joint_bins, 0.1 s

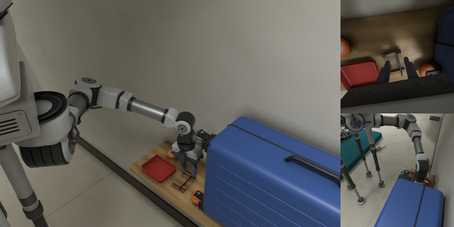R joints -71 81 108 110 103 71 -69, 680 94 55, 5 -9 -99, 45 -89 10, 36. Torso joints 507. Base. Camera 285 -598 878, 34 75 -57, 90 -43 -2

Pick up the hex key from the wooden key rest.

128 127 129 127 129 127 128 40 128 128 128 128
